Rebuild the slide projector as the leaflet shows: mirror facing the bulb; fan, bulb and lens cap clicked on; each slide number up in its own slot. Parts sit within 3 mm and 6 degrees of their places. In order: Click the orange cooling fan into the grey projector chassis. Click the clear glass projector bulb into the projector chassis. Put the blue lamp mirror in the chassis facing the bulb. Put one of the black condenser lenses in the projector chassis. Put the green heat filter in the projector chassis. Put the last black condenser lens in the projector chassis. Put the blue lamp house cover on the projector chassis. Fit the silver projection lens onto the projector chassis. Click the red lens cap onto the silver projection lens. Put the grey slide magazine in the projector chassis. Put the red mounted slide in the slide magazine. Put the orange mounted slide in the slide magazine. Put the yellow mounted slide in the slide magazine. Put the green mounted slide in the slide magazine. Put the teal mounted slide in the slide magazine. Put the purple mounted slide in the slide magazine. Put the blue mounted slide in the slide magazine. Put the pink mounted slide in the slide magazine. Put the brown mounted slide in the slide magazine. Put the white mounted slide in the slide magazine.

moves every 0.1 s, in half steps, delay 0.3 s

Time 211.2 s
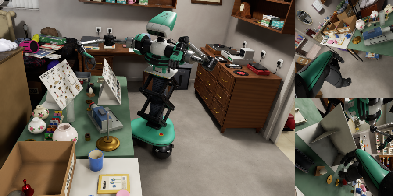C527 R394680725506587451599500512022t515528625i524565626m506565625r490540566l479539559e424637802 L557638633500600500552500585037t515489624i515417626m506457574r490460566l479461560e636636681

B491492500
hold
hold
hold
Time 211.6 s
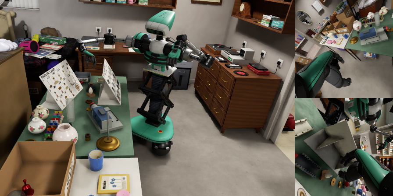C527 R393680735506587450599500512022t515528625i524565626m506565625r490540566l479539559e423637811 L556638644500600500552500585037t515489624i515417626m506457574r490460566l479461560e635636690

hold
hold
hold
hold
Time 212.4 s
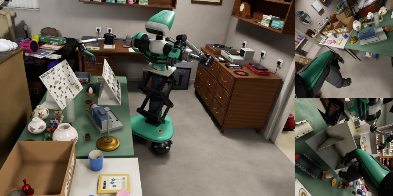C527 R393680735506587451599500512022t515528625i524565626m506565625r490540566l479539559e423637811 L555638644500600500552500585037t515489624i515417626m506457574r490460566l479461560e635636690

R499546498502500499500e496576498 L498546497502500499500e490556487
R498556497e496582498 L496554495502500499500e493562488
R499550498e494576499 L498550497e492560486
R500542500e496568501 L500544500e492558486
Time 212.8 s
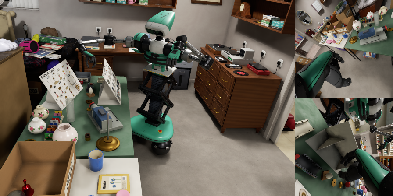C527 R393683735506587451599500512022t515528625i524565626m506565625r490540566l479539559e423643811 L555641644500600500552500585037t515489624i515417626m506457574r490460566l479461560e634641689

R500536500500500500500e494562499 L502538503e492556486
R500538500e494566499 L501538502e489558486
R500540500e496570501 L500540500e488560484
R500540500e496570501 L500540500e488560484
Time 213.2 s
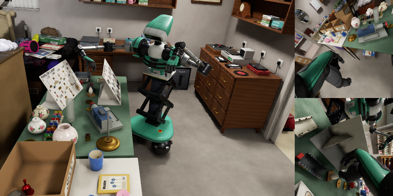C527 R393695734506587451599499512022t515528625i524565626m506565625r490540566l479539559e421662810 L555653643500600501552499585037t515489624i515417626m506457574r490460566l479461560e632656686

R501532502e496570498 L502534503e486560481
R501518502498500501500e495568496 L504520505e476558475
R501504502e498548494 L504504505498500501500e481536482
R501496502e501520494 L502496503
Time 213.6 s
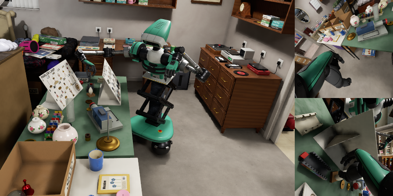C527 R393704735506587452599499512022t515528625i524565626m506565625r490540566l479539559e420677810 L555662643500600501552499585037t515489624i515417626m506457574r490460566l479461560e630669682

hold
hold
hold
R489522498
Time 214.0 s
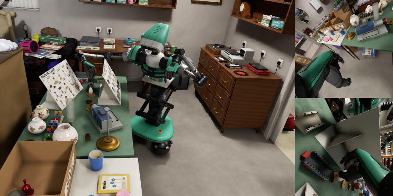C527 R393704735506587451599500512022t515528625i524565626m506565625r490540566l479539559e420683810 L555663643499600500552501585037t515489624i515417626m506457574r490460566l479461560e628673680

R478540501
R468558504500502500500
R462566503
R467556502
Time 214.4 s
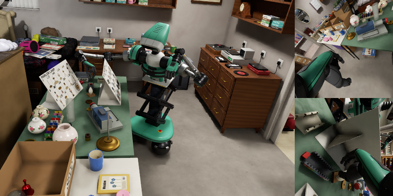C527 R391707735506587451599500512022t515528625i524565626m506565625r490540566l479539559e420684808 L556663644500600500552500585037t515489624i515417626m506457574r490460566l479461560e628673680

R478536501
R490518503
hold
hold
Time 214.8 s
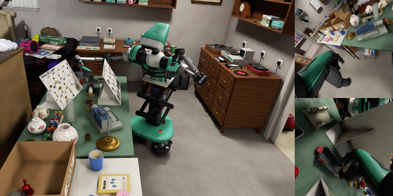C527 R384719735506587451599499511022t515528625i524565626m506565625r490540566l479539559e420687804 L555663644500600500552500585037t515489624i515417626m506457574r490460566l479461560e628673680

hold
hold
hold
hold
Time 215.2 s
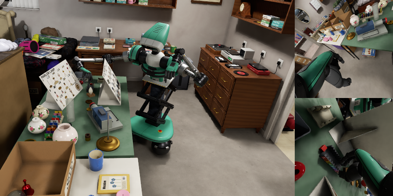C527 R384721736505587451599500511022t515528625i524565626m506565625r490540566l479539559e420687804 L556663644500600500552500585037t515489624i515417626m506457574r490460566l479461560e628673680

R501512502496500501500
R502528503494500502500
R502540503
R501540502
R501534502
R501524502
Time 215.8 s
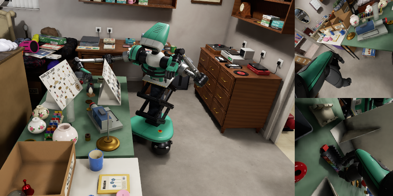C527 R384725736505586449599501511022t515528625i524565626m506565625r490540566l479539559e421689806 L556663644500600500552500585037t515489624i515417626m506457574r490460566l479461560e628673680

R501512502
hold
hold
Rt500505500i500494500m500495500
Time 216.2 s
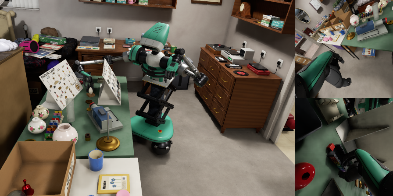C527 R384731736505586448599501511022t515528625i524565626m506565625r490540566l479539559e421690806 L556663644500600500552500585037t515489624i515417626m506457574r490460566l479461560e628673680

hold
Rt500505500i500494500m500494500
R500500500t500505500i500494500m500494500
Rt500505500i500494500m500495500
Rt500505500i500493500m500494500
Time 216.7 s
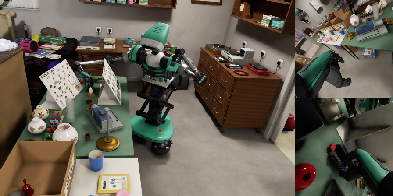C527 R384731736505586449599501511013t515532625i524560626m506561626r490540566l479539559e421690806 L556663644500600500552500585037t515489624i515417626m506457574r490460566l479461560e628673680

Rt500500499i500498499m500494499
Rt501508497i499495498m500497498
Rt502517494i498493496m500495496r500500497l500500498
Rt502524491i497490496m499493495
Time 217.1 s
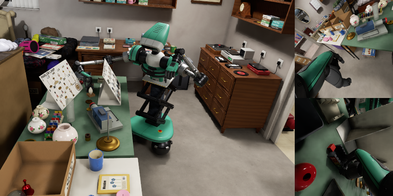C527 R384731736505586448599501511005t515535625i524555627m506555626r490540566l479539559e421690806 L556663644500600500552500585037t515489624i515417626m506457574r490460566l479461560e628673680

Rt502522492r500500497l501500497
Rt502520492r500500497l501501497
Rm500491496
Rr500500497l500500498
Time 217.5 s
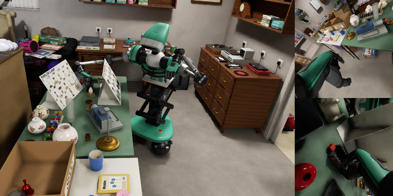C527 R384731736505586449599501511003t515537624i524555625m506555625r490540563l479539558e421690806 L555663644500600500552500585037t515489624i515417626m506457574r490460566l479461560e628673680

Rr500501497l500500498
R500488500
R500466500500502500500r500501498l500501498
R504438499500504500500
R510410497500510500500t502519493m499490495r499501498l500501498
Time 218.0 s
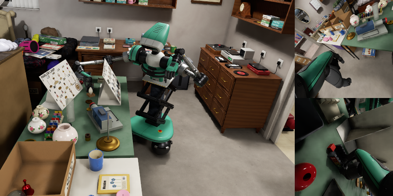C527 R384731736505586449599501511003t515538624i523555626m507555625r490541558l479539554e421690805 L556663644500600500552500585037t515489624i515417626m506457574r490460566l479461560e628673680

R517394492500516500500e497466530
R524388489500524500500e498462537
R529390488499528498500e500466537
R532392486499530498500e502470533
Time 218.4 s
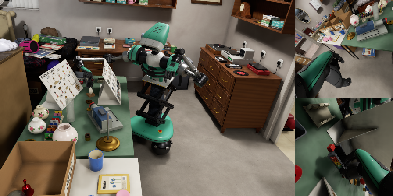C527 R386714735501586449600501504003t515538624i523555626m507555626r490542556l478541551e421685809 L555663644500600500552500585037t515489624i515417626m506457574r490460566l479461560e628673680

R531390484499530498500e501468524
R529390486499530498500
R529390486498526501500
R530390487498524501500
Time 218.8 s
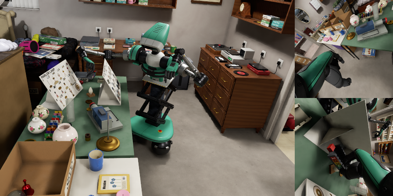C527 R392690733490586450598501482003t515538624i523555626m507555626r490542556l478541551e420678816 L556663644500600500552500585037t515489624i515417626m506457574r490460566l479461560e628673680

R539396488499524498500
R556408491499526498500
R575432493500528500500
R596458498498532501500
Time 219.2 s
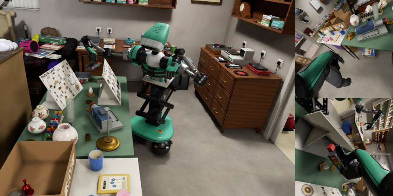C527 R399667730481586452593501464003t515538624i523555626m507555626r490542556l478541551e419674814 L556663644500600500552500585037t515489624i515417626m506457574r490460566l479461560e628673680

R606482501499532498500e521466572
R604496502499528498500e526460571
R586500501499522498500
R560500500499516498500
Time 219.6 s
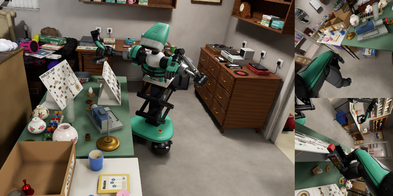C527 R417657730470586457583501444003t515538624i523555626m507555626r490542556l478541551e421669822 L555663644500600500552500585037t515489624i515417626m506457574r490460566l479461560e628673680

R532498499499510498500
R512498499
hold
hold
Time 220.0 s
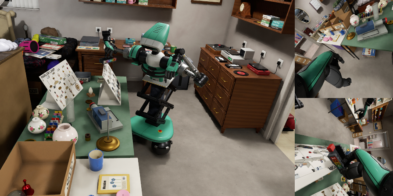C527 R431657730465585461575500434003t515538624i523555626m507555626r490542556l478541551e424665828 L556663644500600500552500585037t515489624i515417626m506457574r490460566l479461560e628673680

B501501499
B505505496
B510511492
B515518488
B521523485
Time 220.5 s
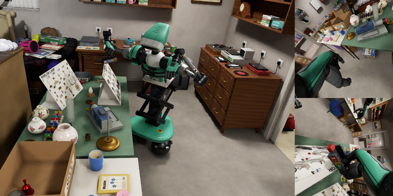C527 R431657730466585461575500434003t515538624i523555626m507555626r490542556l478541551e425665828 L555663643500600500552500585037t515489624i515417626m506457574r490460566l479461560e627673679

B526528481
B530532477
B534537474
R502500499 B538540472
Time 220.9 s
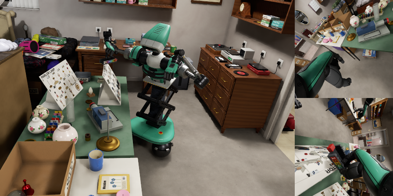C527 R432657725465585462573500431003t515538624i523555626m507555626r490542556l478541551e428665823 L553663635500600500555500584037t515489624i515417626m506457574r490460566l479461560e627673668

B540543471
B541544469
B543545468
B544546468
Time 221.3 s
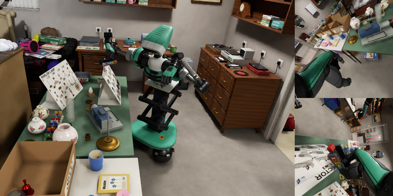C527 R433657712461585465567500425003t515538624i523555626m507555626r490542556l478541551e439665809 L546663612500600500562500579037t515489624i515417626m506457574r490460566l479461560e621673635

B543546468
B541544469
Rt503518493i499490496m499489494r500501499l500501500 B539542471
B536539473
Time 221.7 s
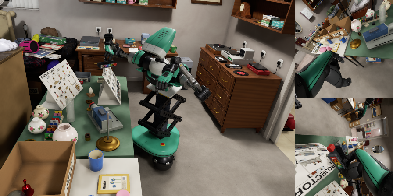C527 R432657698458586469559500419003t515538624i523555626m507555626r490542556l478541551e448665794 L536663587500600500569500572037t515489624i515417626m506457574r490460566l479461560e613673603

B533535475
B529531478
B525527482
B520521485
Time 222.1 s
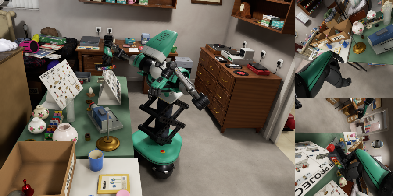C527 R431657685456586473552500415002t515537624i525555626m507555625r490543556l478542551e454665780 L525663566500600500575500566037t515489624i515417626m506457574r490460566l479461560e603673577

B514515489
B508510493
hold
hold
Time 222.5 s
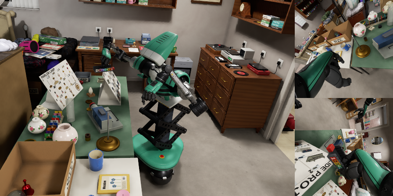C527 R429657677455586475548500412002t515537624i525554626m507555625r490543556l478542551e457665772 L517664553500600500578500562037t515489624i515417626m506457574r490460566l479461560e597673562

hold
hold
hold
hold
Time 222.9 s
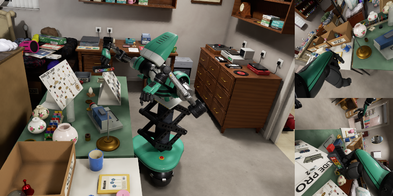C527 R429657676454586476547500412002t515537624i525554626m507555625r490543556l478542551e457665771 L516663552500600500579500562037t515489624i515417626m506457574r490460566l479461560e596673561

hold
hold
hold
hold
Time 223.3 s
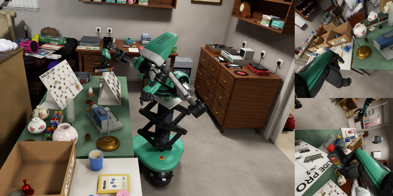C527 R429657676454586476547500412002t515537624i525554626m507555625r490543556l478542551e457665771 L516663552500600500579500562037t515489624i515417626m506457574r490460566l479461560e596673561

hold
hold
Rt504519493e505494504
hold
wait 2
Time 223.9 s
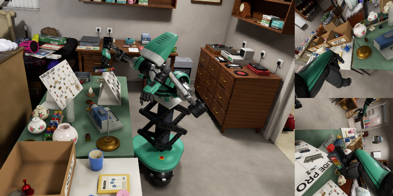C527 R429657676454586476547500412002t515537624i525554626m507555625r490543556l478542551e458664771 L516663552500600500579500562037t515489624i515417626m506457574r490460566l479461560e596673561

Re505496504
Le496504498
Re504496502
Le496504498
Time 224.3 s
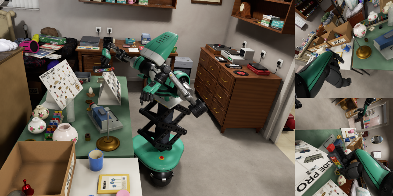C527 R429657676454586476547500412003t516537624i525555626m507555625r490543556l478542551e458664772 L516663552500600500579500562037t515489624i515417626m506457574r490460566l479461560e597673561

Re506490505
Le496506498
Re503498500
Re502502499
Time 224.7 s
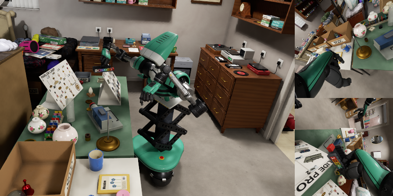C527 R429657676454586476547500412003t516537624i525555626m507555625r490543556l478542551e458664771 L516663552500600500579500562037t515489624i515417626m506457574r490460566l479461560e597673561

Re504496502
Re502500499
Re502500499
Re502500499
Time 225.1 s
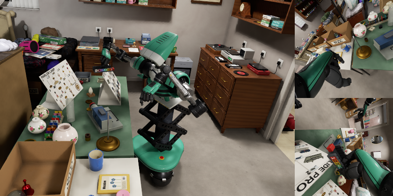C527 R429657676454586476547500412003t516537624i525555626m507555625r490543556l478542551e458664772 L516663552500600500579500562037t515489624i515417626m506457574r490460566l479461560e597673561

Re502500499
Re502500499
Re502500499
Re502500499
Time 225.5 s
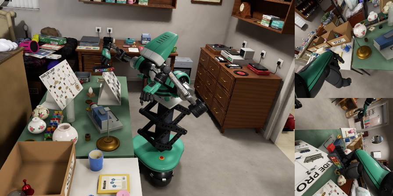C527 R429657676454586476547500412003t516537624i525555626m507555625r490543556l478542551e458664772 L516663552500600500579500562037t515489624i515417626m506457574r490460566l479461560e597673561

Re502500499
Re502500499
Re502500499
hold
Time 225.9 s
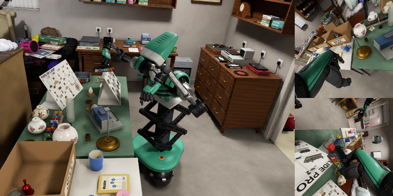C527 R429657676454586476547500412003t516537624i525555626m507555625r490543556l478542551e458663772 L516663552500600500579500562037t515489624i515417626m506457574r490460566l479461560e597673561

hold
R510506483500510500500
R518514464500520500500
R525522446500528500500
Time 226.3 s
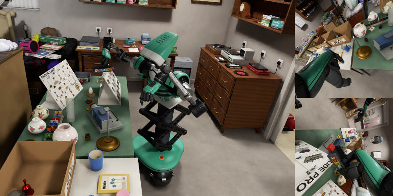C527 R429657676454586476547500412003t516537624i525555626m507555625r490543556l478542551e458663772 L516663552500600500579500562037t515489624i515417626m506457574r490460566l479461560e597673561

R529524438500534500500
R531526434498538501500
R532528436498538501500
R532530439498538501500
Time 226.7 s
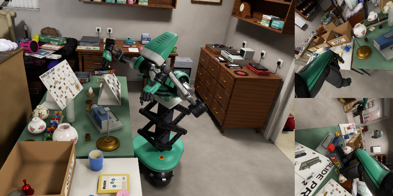C527 R433661668452586483533500405003t516537624i525555626m507555625r490543556l478542551e450668763 L516663552500600500579500562037t515489624i515417626m506457574r490460566l479461560e597673561

R530532440500538500500
R531536442500536500500
R531540444498536501500
R530542447498538501500
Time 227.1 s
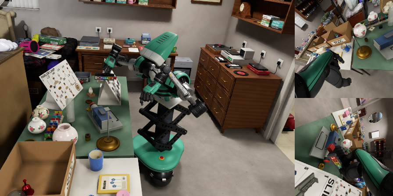C527 R439667655449586497505500400003t516537624i525555626m507555625r490543556l478542551e441672745 L516663552500600500579500562037t515489624i515417626m506457574r490460566l479461560e596673561

R529544448498538501500e486490415
R529548448500536500500e491476422
R529550448500536500500e495466424
R529554448500536500500e500466420
